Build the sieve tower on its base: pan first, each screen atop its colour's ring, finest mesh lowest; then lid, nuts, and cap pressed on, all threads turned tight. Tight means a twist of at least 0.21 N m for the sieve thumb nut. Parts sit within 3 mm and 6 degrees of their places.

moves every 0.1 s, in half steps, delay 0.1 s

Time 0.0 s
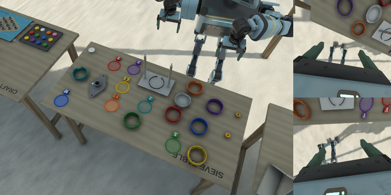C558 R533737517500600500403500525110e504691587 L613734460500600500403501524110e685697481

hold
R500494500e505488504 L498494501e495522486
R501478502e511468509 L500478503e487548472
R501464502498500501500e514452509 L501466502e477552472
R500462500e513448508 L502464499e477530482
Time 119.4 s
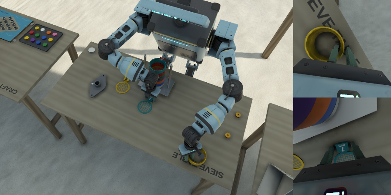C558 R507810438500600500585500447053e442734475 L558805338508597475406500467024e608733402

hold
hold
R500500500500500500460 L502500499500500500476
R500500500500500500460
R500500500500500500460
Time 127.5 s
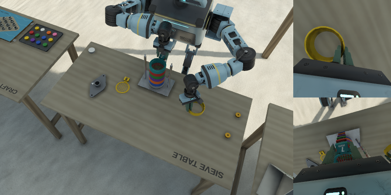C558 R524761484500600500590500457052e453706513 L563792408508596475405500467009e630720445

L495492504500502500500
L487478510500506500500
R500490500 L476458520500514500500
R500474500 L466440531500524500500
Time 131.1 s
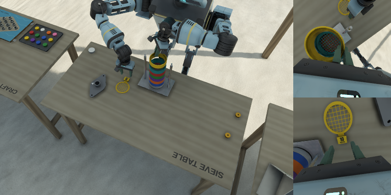C558 R467798477500600500406500535053e427716537 L514750479475597493474500596009e597699450

hold
hold
hold
R501516502 L500510500498500501500
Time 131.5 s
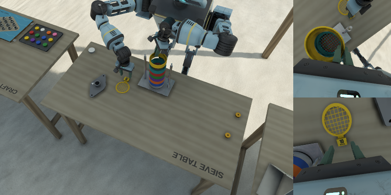C558 R466799476500600500407500537053e427717537 L514750479475597493474500596009e597699450

R502530504500498500500 L500520500
R502538504 L500520500
R502538499 L500516500500498500500
R500532500 L500512500
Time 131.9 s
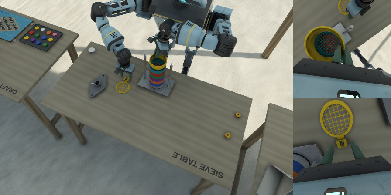C558 R466804477500600500407500536053e427720536 L514753479475596492474501596009e597700449

R500522500 L500510500
R500514500 L500508500
R500510500 L500506500
L502506499
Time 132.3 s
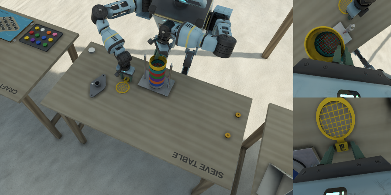C558 R467810477500600500407500536053e427723535 L514755479475596492473501596009e597701449

L503506501
hold
hold
hold
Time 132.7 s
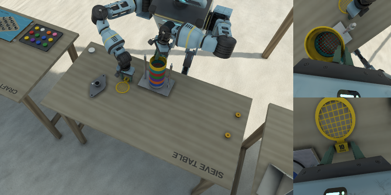C558 R466810477500600500407500536053e427723535 L514756479475596492473501596009e597702449

R500500500500500500460 L500500500500500500540
R500500500500500500460
R500500500500500500460
R500500500500500500464
hold
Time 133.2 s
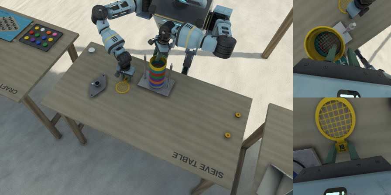C558 R466810477500600500407500536035e427723535 L514756479475596492473501596042e597702449

hold
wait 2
L500490500
L500474500e504484505
R500490500 L504458498e510476507
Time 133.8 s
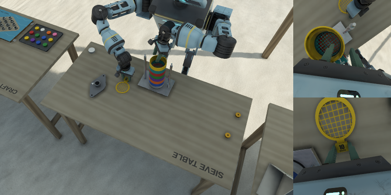C558 R466810477500600500407500536035e427723535 L514756479475596492473501596049e597702449

R501474502 L510448493e517474508
R504448505e496470511 L531448486502498499500
R509424509e496458520 L558454473501496497500
R512406516e497448523 L581468461501496497500
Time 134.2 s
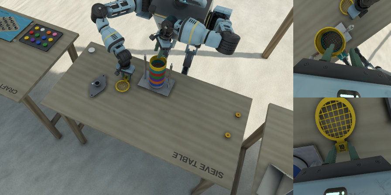C558 R467805477500600500407500536035e427720536 L517745478475597492472501596049e602696450

R516400526 L594488455503496497500
R517394532 L598504450502496495500
R514392531 L596516451502496495500
R517394527e503450530 L596530449501494493500e597532506
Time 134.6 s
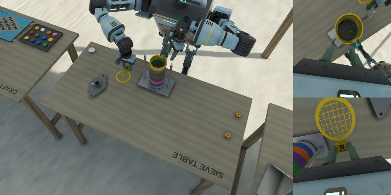C558 R470783482500600500407500536035e426709543 L536742468478597492469500595049e622699449

R528394522502502499500e511448519 L593540448501492493500e594534512
R542398514e520448504 L590546452502494495500e587540517
R553402506500502500500e523462487 L588550453502494495500
R564408499e528470474 L587550451501492493500
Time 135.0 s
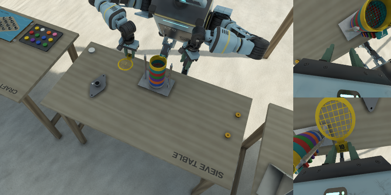C558 R476760487500600500407500537035e428698547 L557750457482598493465500594049e643708451

R573418495502504499500e536468464 L585552450503492492500
R584430492e543474449 L585552450503492492500
R594446490500502500500e550474446 L587554451501492493500
R601470489499504498500 L586554452502494495500
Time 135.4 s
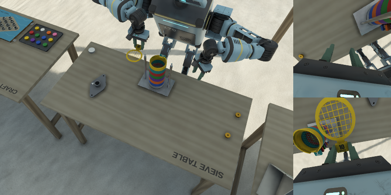C558 R491741486500600500408500539035e436692539 L576761446487599494459500591049e659717458

R606496491 L585550450504494494500
R600520493498502501500 L587548449504492494500
R586540496500502500500e555494453 L585548450501492493500
R567544498e542500463 L587548451501492493500
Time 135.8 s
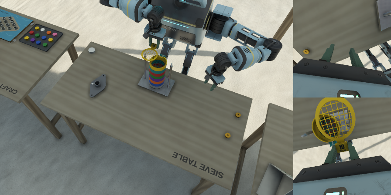C558 R514740485499600500409500541035e450687527 L595772435491600496455499589049e671724466

R542536500 L586546452502494495500
R522524501 L585546450502494495500
L587546449502494495500
L587546451502494495500
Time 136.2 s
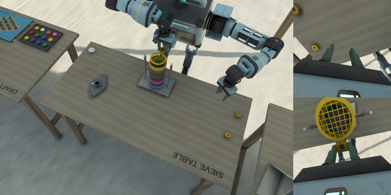C558 R524747484500600500409500542035e457687520 L614783424496600498450500587049e677728472

R500500500 L587548451502494495500
L584546453
L577544456501496497500
L561536465
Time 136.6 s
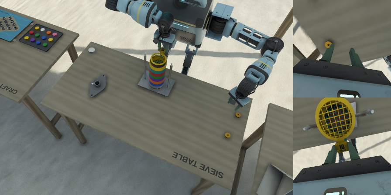C558 R524748484500600500409500542035e457688520 L632793413498600500447499585049e679731475

L542524476499498498500
L525514486
L510506493
hold
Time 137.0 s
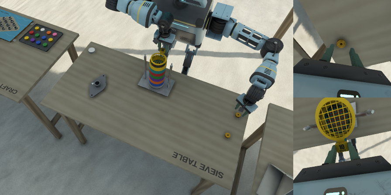C558 R524748484500600500409500542035e457688520 L643799407499600500446500584049e679732475

hold
R499508498504502498500
R499518498510502498500
R500520500
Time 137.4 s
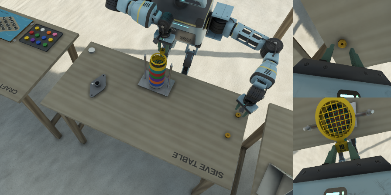C558 R524748484501600501409500542035e456688520 L643799407500600500446500584049e679732474

R500516500
R499512498
R498508496
R498510496498500501500
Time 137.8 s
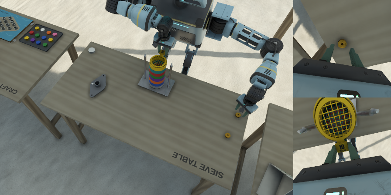C558 R524752484501600504410499543035e456691518 L643799407500600500446500584049e679732474

R499512498495500503500
R501510502493500503500
R501508502495500503500
hold
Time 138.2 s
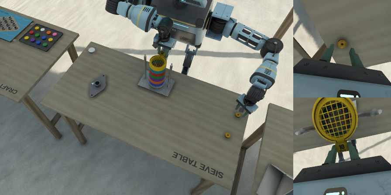C558 R524754484500600501410499543035e456691518 L643799407500600500445500584049e679732475

hold
hold
R500500500500500500525
hold
hold
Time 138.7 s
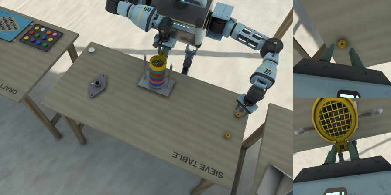C558 R524755484499600500409499542036e456691518 L643799407500600500445500584049e679732475

hold
hold
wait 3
R500492500
R500476500
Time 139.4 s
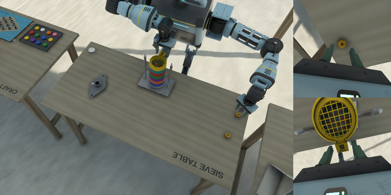C558 R524755484499600500409499542060e456691518 L643799407500600500445500584049e679732475

R493464503500498500500
R480458505500492500500
R458464508500486500500e470490531
R431478512500480500500e449502541 Le499492498
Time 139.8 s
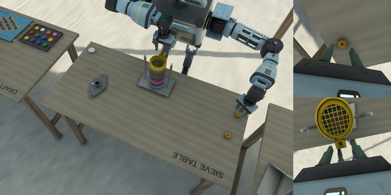C558 R522748484499600500408499540060e455689521 L643799407500600500445500584049e679732475

R411494512500474500500e433520546
R403510509500468500500e430534548
R401522506501464502500e434540548
R403528500501462502500e441544545
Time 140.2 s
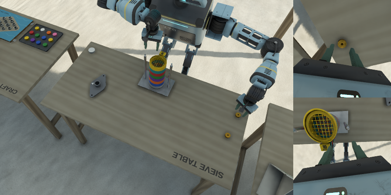C558 R505746487500600500402500522060e442692531 L643799407500600500446500584049e679731474

R409536493500460500500e450548539
R411544488500458500500e457546535
R415548482501458502500
R420550480501456502500
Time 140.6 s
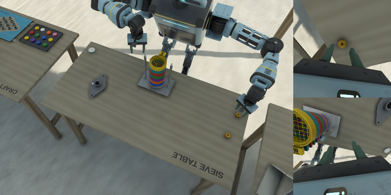C558 R484754486500600500400500491060e430702540 L643799407500600500445500584049e679731474

R423552476500454500500
R424554473500456500500
R426554473500456500500
R425554471498456501500
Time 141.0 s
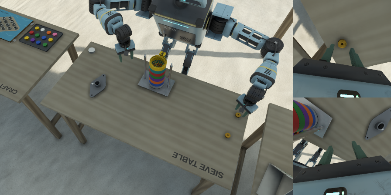C558 R467765480500600500409500459060e424713544 L643799407500600500445500584049e679731474

R425552471498456501500e492528506
R423552472501456502500e496520502
R420552471501458502500
R419550473500460500500
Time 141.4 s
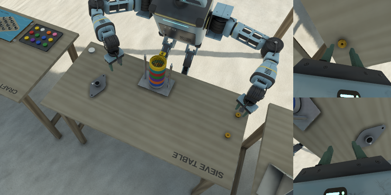C558 R450777474500600500427500431060e422719546 L643799407500600500445500584049e679731474

R417546472498462501500
R414548471498464501500
R419546473500468500500
R429540475500474500500
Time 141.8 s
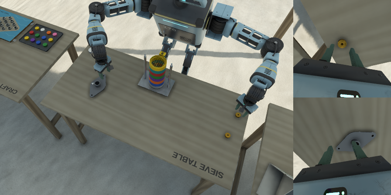C558 R432788468500600500450500413060e423726544 L643799407500600500445500584049e679731474

R444532479498480501500
R459524483498488501500
R475514489498494501500
hold
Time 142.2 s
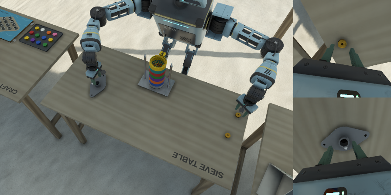C558 R419795463501600500464500407060e425730539 L643799407500600500445500584049e679731474

hold
R500500500501500502500
hold
hold
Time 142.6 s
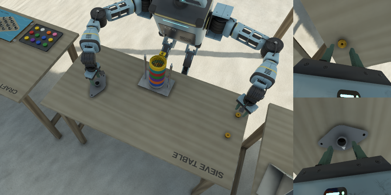C558 R417796463500600500465500406060e425731539 L643799407500600500445500584049e679731474

R505514497
R508530498500502500500e503504492
R506538499e503510492
R501534497
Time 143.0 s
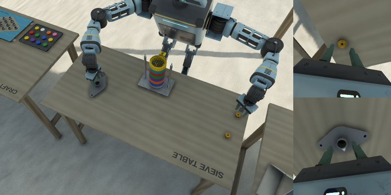C558 R418799463500600500464500407060e425731538 L643799407500600500445500584049e679731474

R500532500
R500522500
R500514500
R500508500
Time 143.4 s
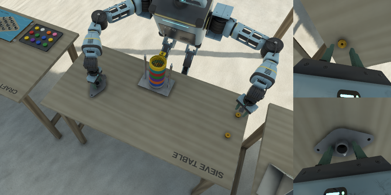C558 R419806462500600500464500407060e426735537 L643799407500600500446500584049e679731474

R500504500
hold
hold
R500500500500500500460
R500500500500500500460
